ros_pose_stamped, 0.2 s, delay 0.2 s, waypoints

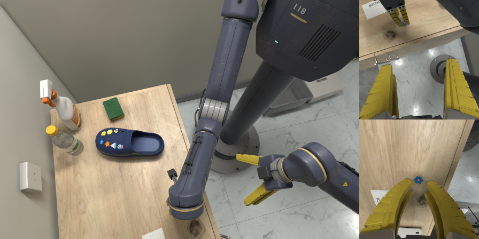R 664 -29 854, 0 0 -100, -79 62 1, 31. L 492 92 975, 23 -31 -92, -76 -64 3, 110. Camera 726 -44 1695, -36 -20 -91, -57 82 5
right_pose: {position: {x: 0.6642, y: -0.0289, z: 0.8535}, orientation: {x: 0.437, y: -0.900, z: -0.002, w: 0.001}}
right_gripper: {position: 0.0309}
left_pose: {position: {x: 0.4921, y: 0.0924, z: 0.9754}, orientation: {x: 0.890, y: -0.411, z: 0.172, w: 0.096}}
left_gripper: {position: 0.1101}

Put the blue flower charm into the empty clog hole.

right_pose: {position: {x: 0.6642, y: -0.0288, z: 0.8115}, orientation: {x: 0.433, y: -0.901, z: 0.004, w: -0.004}}
right_gripper: {position: 0.0301}
left_pose: {position: {x: 0.4916, y: 0.0925, z: 0.9749}, orientation: {x: 0.893, y: -0.406, z: 0.168, w: 0.092}}
